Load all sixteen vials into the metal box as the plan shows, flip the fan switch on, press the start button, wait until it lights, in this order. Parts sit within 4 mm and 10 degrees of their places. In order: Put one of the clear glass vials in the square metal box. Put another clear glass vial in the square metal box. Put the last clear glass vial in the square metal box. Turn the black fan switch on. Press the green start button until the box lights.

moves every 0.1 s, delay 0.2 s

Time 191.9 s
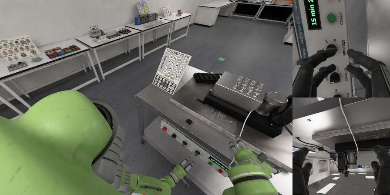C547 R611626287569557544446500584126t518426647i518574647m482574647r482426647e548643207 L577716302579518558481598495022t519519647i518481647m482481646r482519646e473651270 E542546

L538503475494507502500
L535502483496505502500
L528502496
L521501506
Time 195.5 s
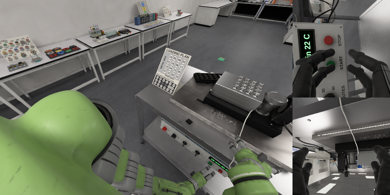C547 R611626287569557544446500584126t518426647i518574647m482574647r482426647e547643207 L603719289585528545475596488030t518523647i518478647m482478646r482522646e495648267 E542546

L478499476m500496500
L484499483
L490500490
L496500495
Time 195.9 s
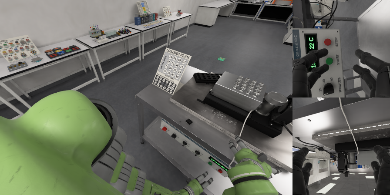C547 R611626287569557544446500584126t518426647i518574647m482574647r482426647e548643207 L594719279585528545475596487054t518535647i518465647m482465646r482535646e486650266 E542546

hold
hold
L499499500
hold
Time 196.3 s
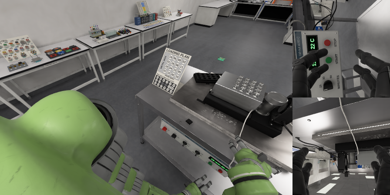C547 R611626287569557544446500584126t518426647i518574647m482574647r482426647e547643207 L592719276585528545475596488054t518535647i518465647m482465646r482535646e484650266 E542546

hold
hold
hold
hold
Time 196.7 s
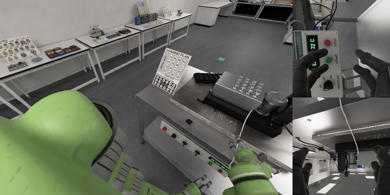C547 R611626287569557544446500584126t518426647i518574647m482574647r482426647e548643207 L592719276585528545475596488054t518535647i518465647m482465646r482535646e484650266 E542546

hold
hold
hold
hold
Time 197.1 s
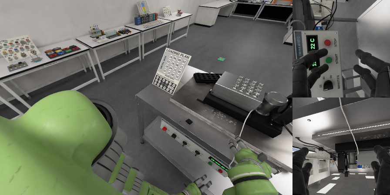C547 R611626287569557544446500584126t518426647i518574647m482574647r482426647e547643207 L592719276585528545475596488054t518535647i518465647m482465646r482535646e484650266 E542546

hold
hold
hold
hold
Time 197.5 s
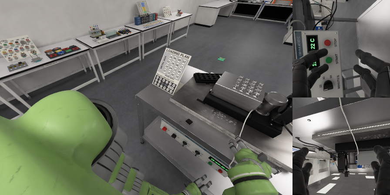C547 R611626287569557544446500584126t518426647i518574647m482574647r482426647e547643207 L592719276585528545475596488054t518535647i518465647m482465646r482535646e484650266 E542546

hold
hold
hold
hold
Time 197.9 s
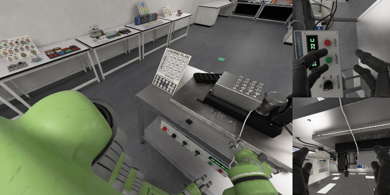C547 R611626287569557544446500584126t518426647i518574647m482574647r482426647e547643207 L592719276585528545475596488054t518535647i518465647m482465646r482535646e484650266 E542546

done
